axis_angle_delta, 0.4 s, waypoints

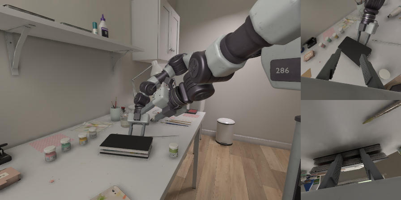R 530 -396 16, 31 57 -76, -88 47 0, 50. L 502 -256 182, 40 -73 -55, -86 -8 -51, 54. Camera 663 256 339, -30 -94 -18, -95 31 0

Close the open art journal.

right position: -0.1 -0.3 -0.3; rotation: -0.82 0.28 -0.50 0.1; gripper: 5.0
left position: 0.0 0.0 0.0
